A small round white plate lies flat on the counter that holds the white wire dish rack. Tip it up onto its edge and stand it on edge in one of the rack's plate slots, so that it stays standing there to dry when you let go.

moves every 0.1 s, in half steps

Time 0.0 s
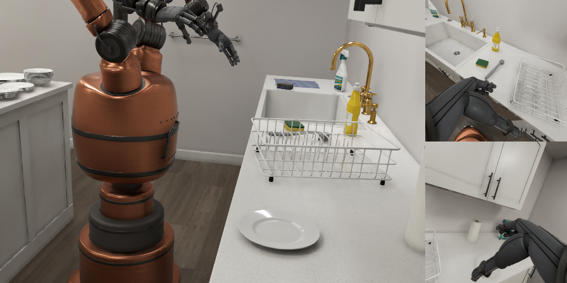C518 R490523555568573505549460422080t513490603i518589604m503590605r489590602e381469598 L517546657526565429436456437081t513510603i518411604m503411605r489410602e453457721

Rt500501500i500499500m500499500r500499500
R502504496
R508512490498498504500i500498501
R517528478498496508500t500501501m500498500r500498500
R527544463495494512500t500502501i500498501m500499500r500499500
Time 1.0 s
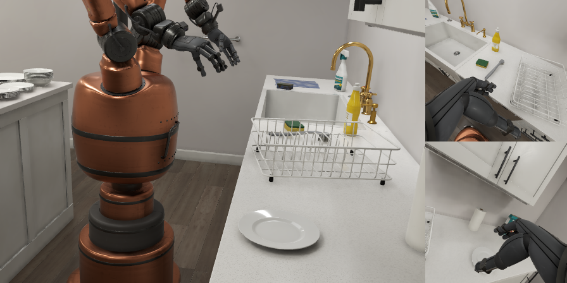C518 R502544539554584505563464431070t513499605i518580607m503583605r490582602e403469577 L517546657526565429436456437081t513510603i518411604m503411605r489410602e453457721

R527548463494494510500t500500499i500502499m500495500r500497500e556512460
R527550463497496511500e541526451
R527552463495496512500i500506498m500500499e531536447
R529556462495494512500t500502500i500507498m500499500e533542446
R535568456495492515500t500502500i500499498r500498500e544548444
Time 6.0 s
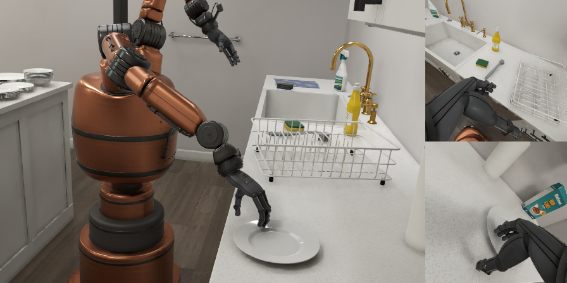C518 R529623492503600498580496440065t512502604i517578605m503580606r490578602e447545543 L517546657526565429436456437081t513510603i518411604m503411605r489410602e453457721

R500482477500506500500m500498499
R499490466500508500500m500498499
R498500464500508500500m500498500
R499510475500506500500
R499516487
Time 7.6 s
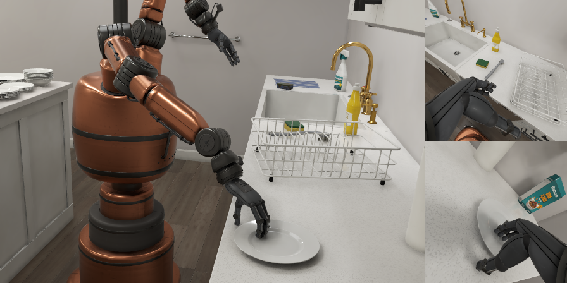C518 R528626486503600497575496434065t512502604i517578605m503580605r490578602e451551545 L517546657526565429436456437081t513510603i518411604m503411605r489410602e453457721

R475498524
R464500533501498497500m501497501
R458502539497498495500
R455508542493498492500i500498501m500498500
R458512543490498487500i501497501m500497500
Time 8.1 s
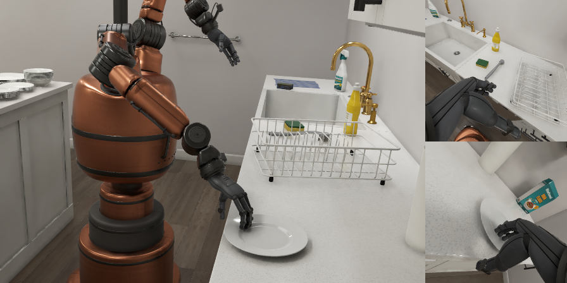C518 R518626494508599492576489435065t512502604i517579605m504580606r490578602e437543540 L517546657526565429436456437081t513510603i518411604m503411605r489410602e453457721

R458514539488500484500e406544497
R460514535487500482500m500496500e409558507
R464514530487500482500i500496501e420556514
R468514525485502483500i500495501m500495500e438552517
R474512520488502488500m500495499e455536515
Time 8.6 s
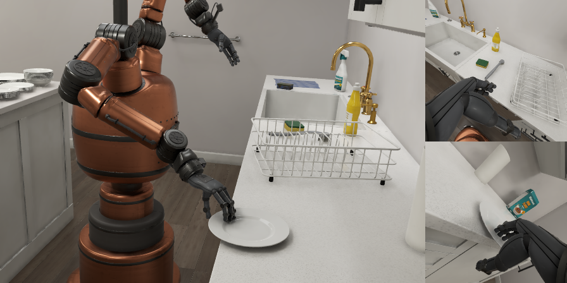C518 R510628502525594478571467438064t513502604i518579606m504578606r490578602e414556542 L517546657526565429436456437081t513510603i518411604m503411605r489410602e453457721

R483510515493500492500r500499500e475516508
R491508508i500495500
hold
Rm499497500
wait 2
R498502497m500498501
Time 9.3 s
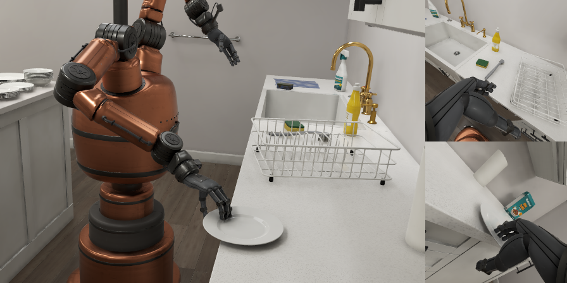C518 R508628503528593476571463439063t513502604i518578605m503577605r490578602e411558543 L517546657526565429436456437081t513510603i518411604m503411605r489410602e453457721

R500496496500500500500e505492497
R501492495494500494500e498500501
R501492495488502488500t500504500r500497500e495508503
R500496493485502483500t500512500i500501500m500501500r500488500e501510502
R500500493481500479500t500512500i500502500r500488500e509506499
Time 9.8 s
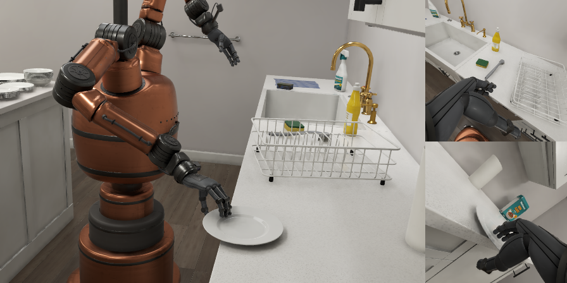C518 R509626502535588469567453442056t513505605i518574606m503575606r490574602e410559543 L517546657526565429436456437081t513510603i518411604m503411605r489410602e453457721

R503502494477500476500t500511500r500488500e518506499
R504502495478500474500t500511500r500488500e522508499
R504502495479500475500t500510500i500501500r500488500e530508499
R504500495479500475500t500510500r500490500e538508498
R504500495483500480500t500503500i500499500m500499500r500504500e538508498
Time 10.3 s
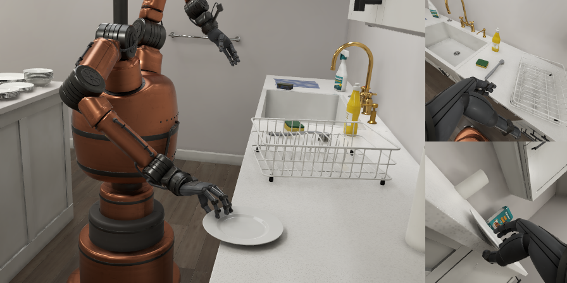C518 R510626500552572454555431453042t513521605i518576606m503576606r490556602e417560543 L517546657526565429436457437081t513510603i518411604m503411605r489410602e453457721

R503500498487500486500t501508497i500492500m500495499r500514500e530504499
R502498499493500492500t500503500i500493500m500492500r500497500
Rt500501500i500489500m500488500r500494500
Ri500489500m500488500r500491499
Rt500501501i500495500m500495500r500493499
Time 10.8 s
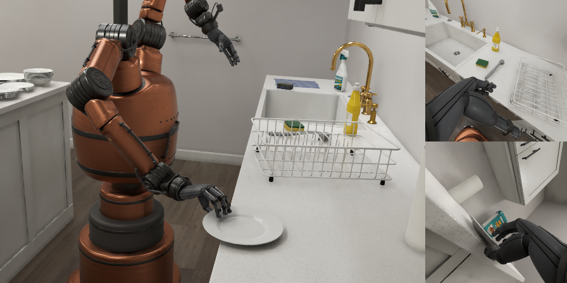C518 R511626499559563449548422459025t513526604i518564606m503564605r490555602e420561543 L517546657526565429436456437081t513510603i518411604m503411605r489410602e453457721

Ri500494500m500495500r500494500
R500500500t500503500i500494500m500495500r500495500
Rt500505500i500494500r500495500
Rt500505500i500493500m500495500r500500499
Rt500505500i500493500m500495500
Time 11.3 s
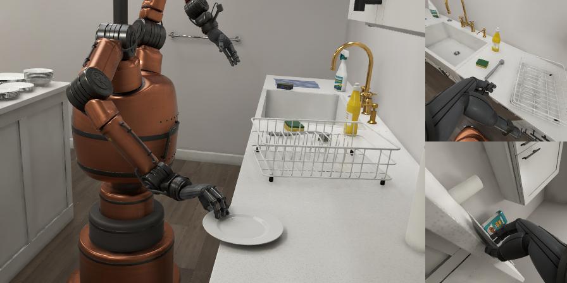C518 R511626499559563449548422459013t513530605i518555606m503557605r489549603e420561543 L517546657526565429436456437081t513510603i518411604m503411605r489410602e453457721

Rt500505500i500493500m500495500
Rt500505500i500493500m500495500
Rt500500499i500498499m500495500
Rt500503499i500496499m500499500r500501500
Rt501519493i499487496m500496498r500499500
Rt503530486i498481492m501493496r500497499
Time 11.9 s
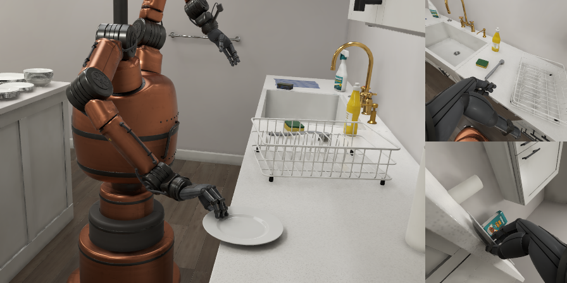C518 R511626499559563449547422459004t513534605i518551606m503551606r489551602e420561543 L517546657526565429436456437081t513510603i518411604m503411605r489410602e453457721

Rt505535480i498476489m501490495
Rt505531482i499475488m501489495r501495498
hold
Rt504529483
hold
hold
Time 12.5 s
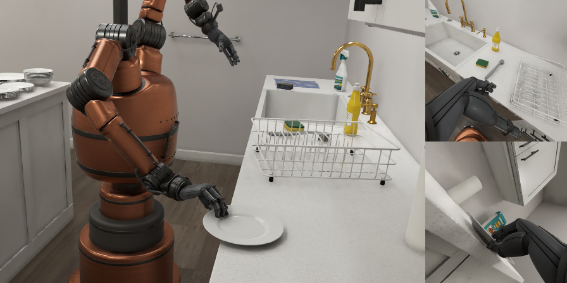C518 R511625499560562448547421460000t514538604i519550606m504551605r490550601e420561543 L517546657526565429436456437081t513510603i518411604m503411605r489410602e453457721

R500500500
R502494499
R503482498505500504500
R506468494506500506500e502458487
R509452488507498508500
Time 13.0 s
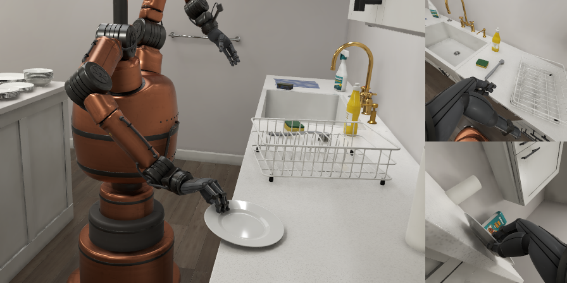C518 R512620498558564450548423458000t514537604i519549606m504549604r490549601e420557542 L517546657526565429436456437081t513510603i518411604m503411605r489410602e453457721

R513442483508494509500
R514436476510492513500i497479489m500492496
R515432470512490516500
R518436467514488520500e500436493
R520442463518486522500
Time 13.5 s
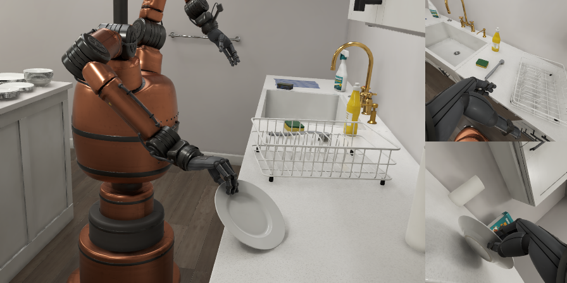C518 R516605491552577463563436455000t514538604i519549606m504549604r490549601e420539539 L517546657526565429436456437081t513510603i518411604m503411605r489410602e453457721

R522448462519486524500
R529450462518486527500
R532452467516488528500
R533448469516490528500
R528442481515492526500
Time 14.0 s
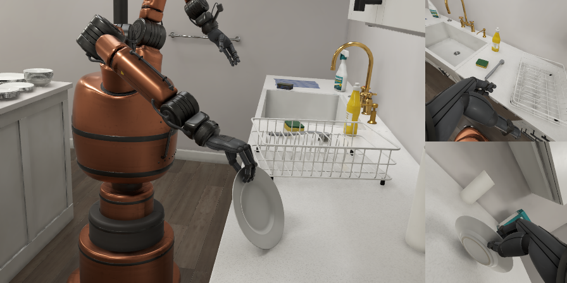C518 R524592482534592482581462455000t514539603i519549606m504549605r490549601e430527539 L517546657526565429436456437081t513510603i518411604m503411605r489410602e453457721

R521434497513492522500t503527484i497477489r500496499
R513430518508492518500
R503430537505492513500
R494434561504490507500t502525485i498474487m499491495r500495498
R486436580501488502500
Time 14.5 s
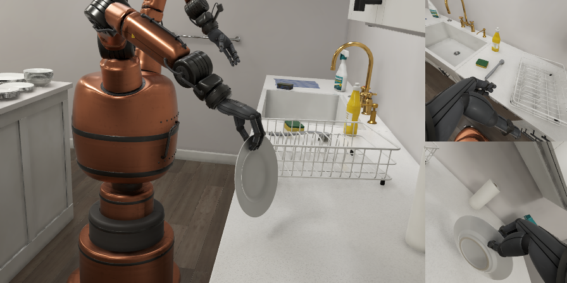C518 R526577490523597490588475460000t515540603i518550606m504549605r490548601e434510543 L517546657526565429436456437081t513510603i518411604m503411605r489410602e453457721

R483438589500488500500
R482440592499488498500
R483442593499486498500
R483442593501486497500t501524486
R482442592501486497500
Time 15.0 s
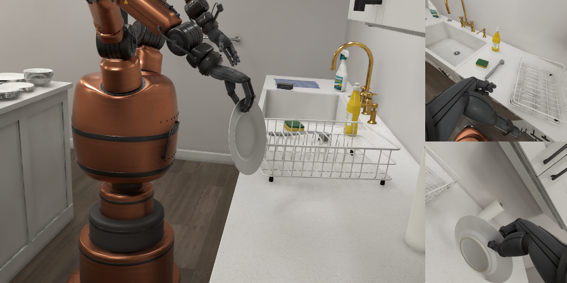C518 R520560517525597493592474471000t514540603i517550606m502548604r489547601e424489552 L517546657526565429436456437081t513510603i518411604m503411605r489410602e453457721

R482442592499486498500
R483440593500486500500
R483440593502486499500
R482442592501486497500
R483442589499488498500
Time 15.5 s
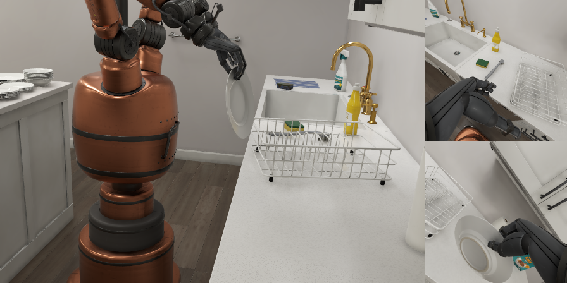C518 R515545542526596495595473483000t514540603i517550606m502548604r489547601e414475565 L517546657526565429436456437081t513510603i518411604m503411605r489410602e453457721

R492444590500490500500t500524487
R504452590501490502500
R520462590501494506500
R535472588502498508500
R552484590503500512500
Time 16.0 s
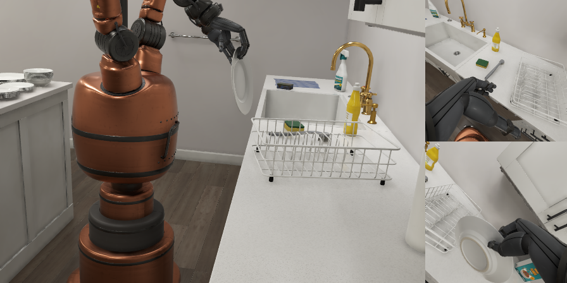C518 R520536566521598498597479488000t514540603i517550606m502548604r489547601e416464581 L517546657526565429436457437081t513510603i518411604m503411605r489410602e453457721

R561490589502502515500
R566494589502504515500
R567496586503504512500
R566500582503500512500
R567504579503494512500t499523486i499473486
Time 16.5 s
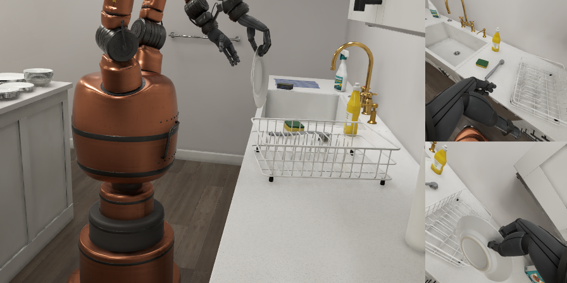C518 R535536587508600499599492486000t514540603i517550606m502548604r489547601e438458597 L517546657526565429436457437081t513510603i518411604m503411605r489410602e453457721

R566514573503484512500
R565520568504478511500
R563528560504472511500
R563532556505468509500
R560536551505468509500
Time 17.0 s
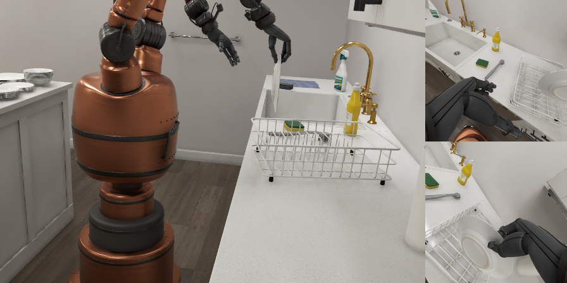C518 R554544606496600503599504510000t513539603i518550606m502548604r489547601e459464602 L517546657526565429436456437081t513510603i518411604m503411605r489410602e453457721

R552536546504470507500
R543532538503476505500
R531528528504482502500
R518520519504488502500
R511512510501494502500
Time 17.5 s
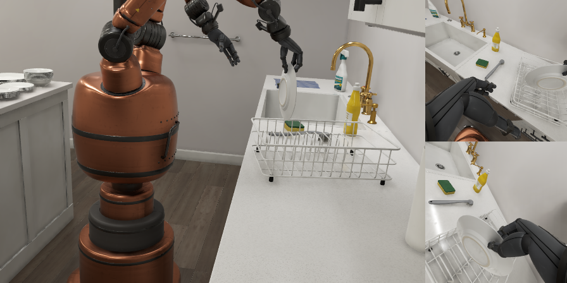C518 R563552614490599505596508528000t513539603i518549606m502548604r489547601e473474601 L517546657526565429436456437081t513510603i518411604m503411605r489410602e453457721

R505504504
Rt499524487i498475487r501496498
hold
hold
hold
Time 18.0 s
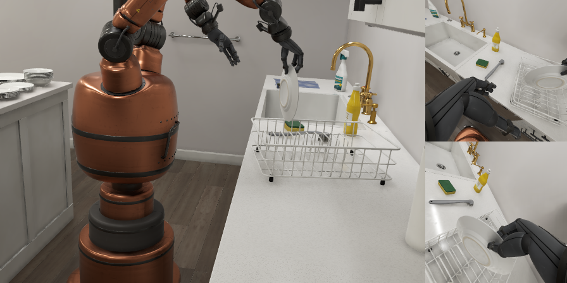C518 R564553615490599505596508528000t513538604i518549606m502548604r490547601e474475601 L517546657526565429436456437081t513510603i518411604m503411605r489410602e453457721

hold
R498496501
hold
hold
R499500498499502503500
R498506497499506505500
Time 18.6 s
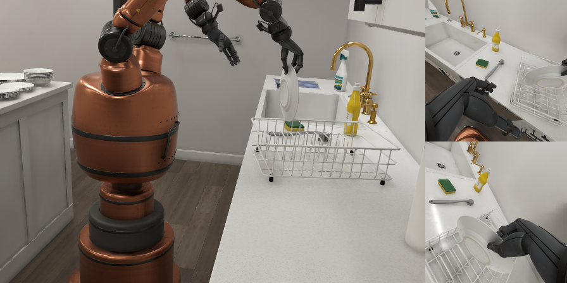C518 R563553614489599504596509527000t513538604i518549606m502548604r490547601e475475602 L517546657526565429436456437081t513510603i518411604m503411605r489410602e453457721

R499512494501510509500
R497518490500512512500
R497524490498512513500
R498528492499512510500
R497532495500508507500
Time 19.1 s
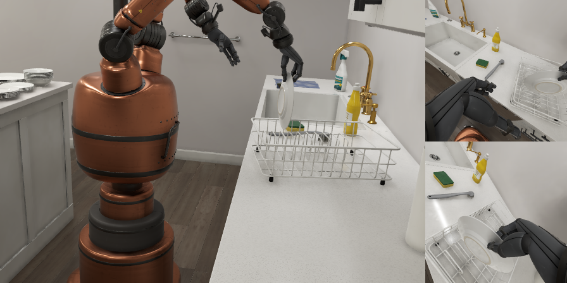C518 R563559612480598505597519517000t513538604i518548606m502548604r490547601e478477604 L517546657526565429436456437081t513510603i518411604m503411605r489410602e453457721

R496534498
R497538499
R501538502
R504538500
R505538501
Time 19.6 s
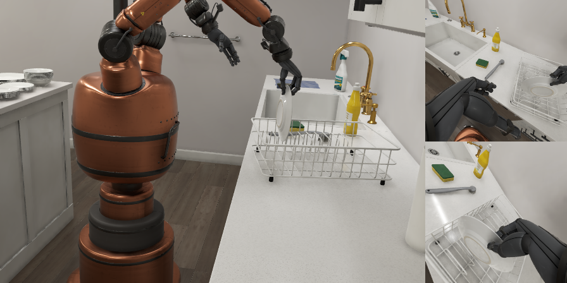C518 R563571612479598506597520516000t513538604i518548606m502548604r490547601e482481604 L517546657526565429436456437081t513510603i518411604m503411605r489410602e453457721

R505536501
R503536501
R500532500
R496528500501500497500
R493522500501500495500
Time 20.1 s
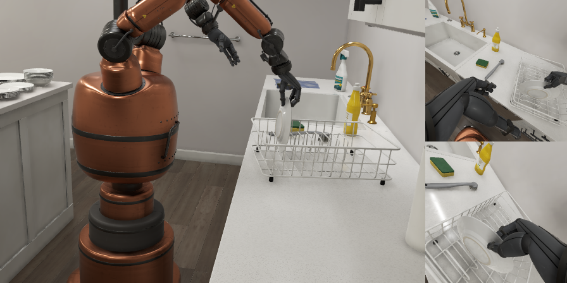C518 R563580612480598506597519516000t513538604i518548606m502548604r490547601e486486603 L517546657526565429436456437081t513510603i518411604m503411605r489410602e453457721

R488518500500500493500
R491510501500500493500
R493504500500500496500
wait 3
R498500501t499513494i499487494m501496498r500498499
Rt499500500i500499500m500499500r500499500
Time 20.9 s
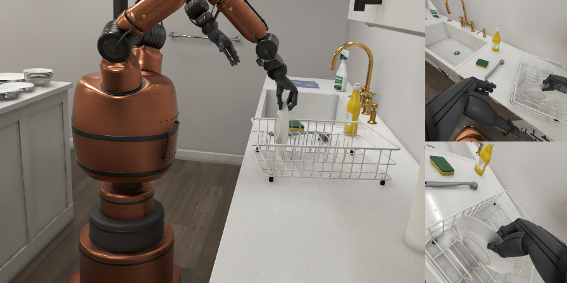C518 R561583612484598506598515516000t513538604i518548606m503548604r490547601e485485601 L517546657526565429436456437081t513510603i518411604m503411605r489410602e453457721

Rt500498500i500502500m500502500r500502500
R500500500t500496500i500504500m499504500r500505500
Rt500489500i500508499m500509500r500510500
Rt500487500i499507499r500507501
Rt500491500i499503500m501503501r500503501
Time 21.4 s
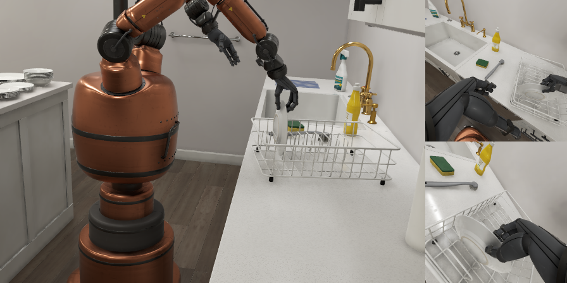C518 R561583612484598506598515516012t513530604i518554606m502554604r490554601e485485601 L517546657526565429436456437081t513510603i518411604m503411605r489410602e453457721

hold
R500496500t500488500i500509500m501509500r500510500
R500492500t500485500i500514499m500514500r500511500
R500480500r500511500
R499468498t500493500i500506500r500507500
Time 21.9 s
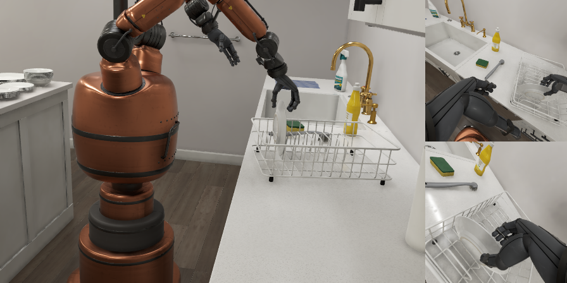C518 R561581612483598506598515516044t513512604i518568605m503568605r490566602e484484601 L517546657526565429436456437081t513510603i518411604m503411605r489410602e453457721

R493458500m500502500
R484452500
R469450502r500501500
R453450502
R444456503
